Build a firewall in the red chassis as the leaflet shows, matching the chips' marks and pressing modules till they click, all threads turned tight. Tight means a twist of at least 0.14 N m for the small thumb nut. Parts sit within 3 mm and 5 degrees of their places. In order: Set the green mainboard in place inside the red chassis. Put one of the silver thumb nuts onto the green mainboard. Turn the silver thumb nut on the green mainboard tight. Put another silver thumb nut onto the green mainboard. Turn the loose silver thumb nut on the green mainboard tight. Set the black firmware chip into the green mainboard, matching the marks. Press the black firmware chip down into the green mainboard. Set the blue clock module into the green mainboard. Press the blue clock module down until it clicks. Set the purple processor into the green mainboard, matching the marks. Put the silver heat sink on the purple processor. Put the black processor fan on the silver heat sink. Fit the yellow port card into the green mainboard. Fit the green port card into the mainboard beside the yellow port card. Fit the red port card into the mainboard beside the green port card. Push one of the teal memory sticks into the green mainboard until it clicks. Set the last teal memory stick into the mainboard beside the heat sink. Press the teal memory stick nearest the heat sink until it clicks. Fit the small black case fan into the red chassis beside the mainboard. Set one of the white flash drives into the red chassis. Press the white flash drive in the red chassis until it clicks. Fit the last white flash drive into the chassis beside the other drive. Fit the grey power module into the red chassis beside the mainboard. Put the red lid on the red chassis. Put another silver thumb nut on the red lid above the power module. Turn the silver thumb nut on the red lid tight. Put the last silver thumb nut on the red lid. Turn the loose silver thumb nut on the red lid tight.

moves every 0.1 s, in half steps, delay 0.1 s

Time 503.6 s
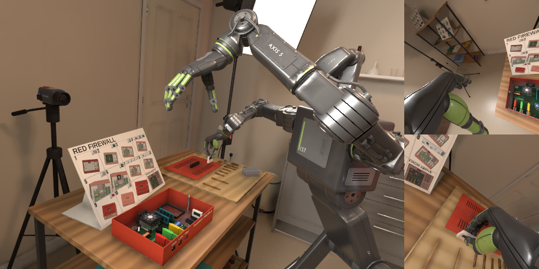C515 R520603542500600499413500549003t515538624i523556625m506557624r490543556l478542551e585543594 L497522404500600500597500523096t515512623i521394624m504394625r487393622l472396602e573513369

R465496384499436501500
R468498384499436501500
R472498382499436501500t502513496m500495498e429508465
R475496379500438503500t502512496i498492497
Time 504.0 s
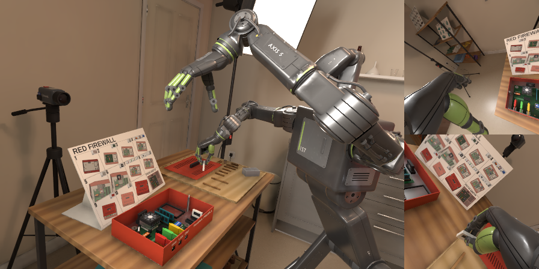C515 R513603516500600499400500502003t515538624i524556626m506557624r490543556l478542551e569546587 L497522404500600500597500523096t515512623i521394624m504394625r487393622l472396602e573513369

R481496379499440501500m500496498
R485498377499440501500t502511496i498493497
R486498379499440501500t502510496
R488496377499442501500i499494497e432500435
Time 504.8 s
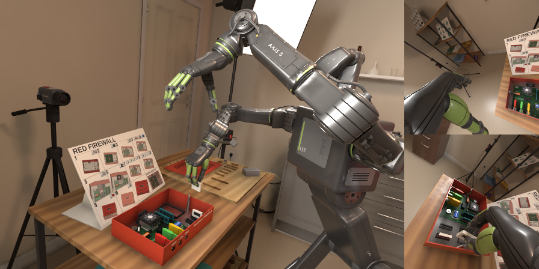C515 R506605464500600498434499425003t515538624i524556625m506557624r490543556l478542551e540549557 L497522404500600500597500523096t515512623i521394624m504394625r487393622l472396602e573513369

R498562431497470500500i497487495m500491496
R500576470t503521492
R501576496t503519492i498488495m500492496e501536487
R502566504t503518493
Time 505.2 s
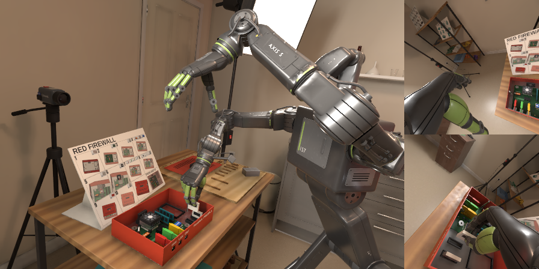C515 R506620454500600498445498417000t515541623i523553625m506555623r490543556l478542551e537557549 L497522404500600500597500523096t515512623i521394624m504394625r487393622l472396602e573513369

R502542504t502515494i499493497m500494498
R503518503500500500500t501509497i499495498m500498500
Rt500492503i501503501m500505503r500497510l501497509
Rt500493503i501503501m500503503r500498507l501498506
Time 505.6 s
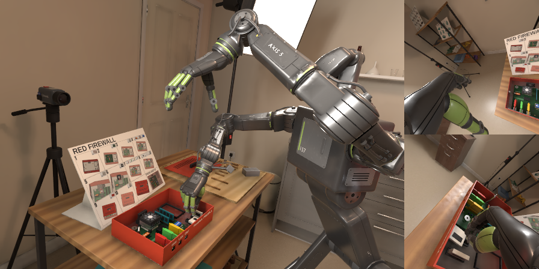C515 R506626454500600497445498417000t515544622i523553625m506553623r490542558l478541552e537560548 L497522404500600500597500523096t515512623i521394624m504394625r487393622l472396602e573513369

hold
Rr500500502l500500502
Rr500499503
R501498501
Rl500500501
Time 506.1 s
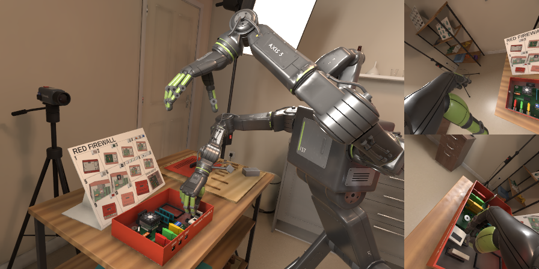C515 R506626455500600497445498417002t515538625i524555625m506556626r490540565l478539559e537560548 L497522404500600500597500523096t515512623i521394624m504394625r487393622l472396602e573513369

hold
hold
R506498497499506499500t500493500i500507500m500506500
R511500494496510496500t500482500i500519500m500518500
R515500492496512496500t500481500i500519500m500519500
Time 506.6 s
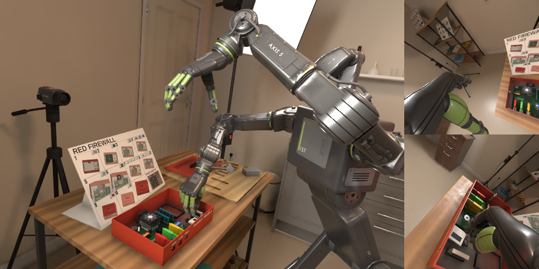C515 R506626454501600496442498418008t515535625i524558625m506558626r490540566l478539559e538561549 L497522404500600500597500523096t515512623i521394624m504394625r487393622l472396602e573513369

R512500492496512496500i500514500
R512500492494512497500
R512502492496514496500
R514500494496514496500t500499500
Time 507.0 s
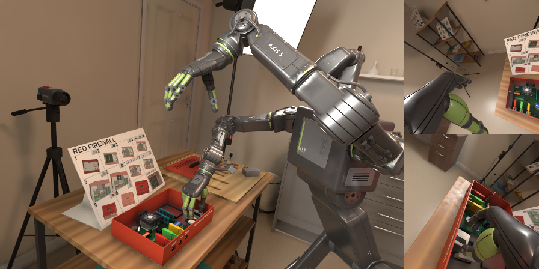C515 R509626453503600492435496424042t515519625i524576625m506575626r490540566l478539559e539564548 L497522404500600500597500523096t515512623i521394624m504394625r487393622l472396602e573513369

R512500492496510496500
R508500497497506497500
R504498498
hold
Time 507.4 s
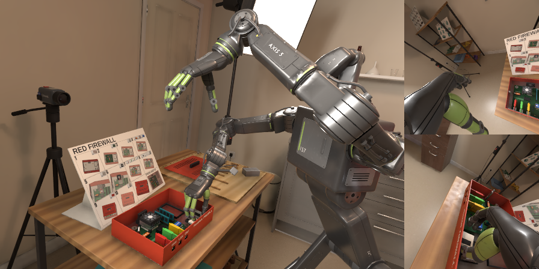C515 R511627451506599490430496429043t515518625i524576625m506575626r490540566l478539559e539565548 L497522404500600500597500523096t515512623i521394624m504394625r487393622l472396602e573513369

hold
R501508501
R501516501500496500500
R501520501
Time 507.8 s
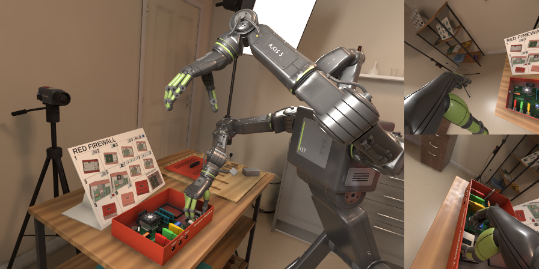C515 R511629451506599490431497428043t515518625i524576625m506575626r490540566l478539559e539566548 L497522404500600500597500523096t515512623i521394624m504394625r487393622l472396602e573513369

R503520500
R503518500
R503514500
R501512499
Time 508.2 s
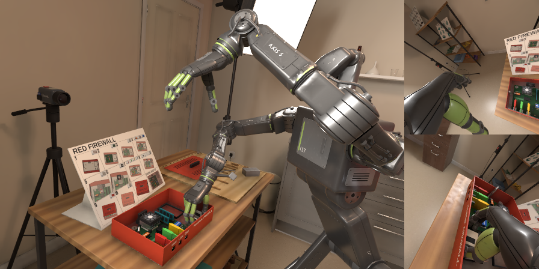C515 R511633451506599490431497428043t515518625i524576625m506575626r490540566l478539559e540568548 L497522404500600500597500523096t515512623i521394624m504394625r487393622l472396602e573513369

R501510499
R501506501
R503504500
Rm500501499
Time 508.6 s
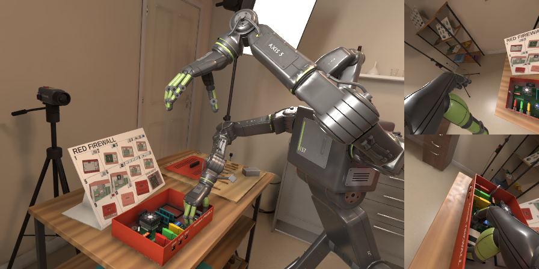C515 R511635451506599490431496428043t516518625i524576625m506575626r490540566l478539559e540569547 L497522404500600500597500523096t515512623i521394624m504394625r487393622l472396602e573513369

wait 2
Rt499499499m500502500
hold
R500500500
Rm501503501
Rt498500500
hold
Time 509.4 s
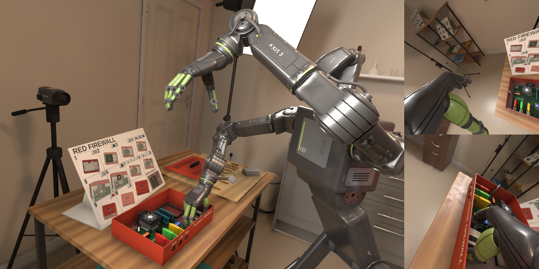C515 R511635451506599489431496428043t516518624i524575625m507575625r490540566l478539559e540570547 L498522404500600500597500523096t515512623i521394624m504394625r487393622l472396602e573513369

R501500499
hold
Rt499504500i500495500m500496500
Rm500495500
Ri500495500
Rt499503500i500495500m500495500
Rt499498500i500495500m500498500
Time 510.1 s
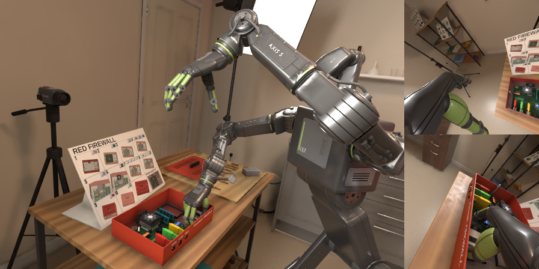C515 R510635451506599490431497428035t516521624i524570625m507571625r490540566l478539559e540570547 L497522404500600500597500523096t515512623i521394624m504394625r487393622l472396602e573513369

Ri500495500m500501500
Rt499503500i500499500m500499500
Rt500510499i499498499m500496499r500501498l501500498
Rt500511499r500500497
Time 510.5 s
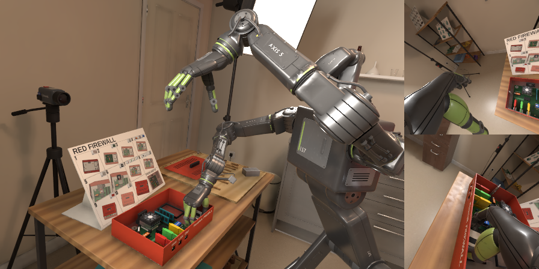C515 R511635451506599490431497428034t516520624i524568626m507570625r490540566l478539559e540570547 L497522404500600500597500523096t515512623i521394624m504394625r487393622l472396602e573513369

Rt500509499i499497499l501501497
Rt500509498i500495499m499495498r500500497
R503494500r500500497l501500498
R503490500l500500498
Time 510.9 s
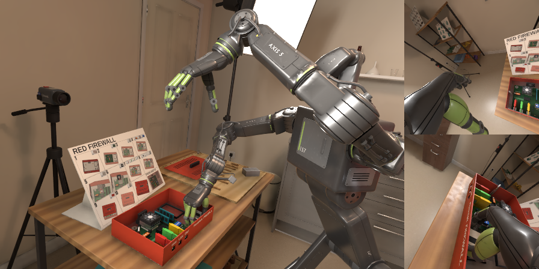C515 R511635451506599490431497428032t516522624i524568625m506569625r490540562l479540556e540570547 L497522404500600500597500523096t515512623i521394624m504394625r487393622l472396602e573513369

R501484501i499495499m500495499r500500497l500500498
R501474501
R501462499r500501497l500501498e492476500
R501454499e490470502
